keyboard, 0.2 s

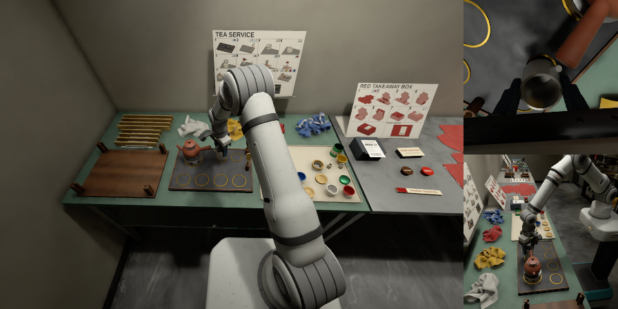R -54 725 611, 0 100 0, -62 0 78, 54. Base. Camera 806, 0 78 63, 100 0 0

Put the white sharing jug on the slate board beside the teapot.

> f6 x9
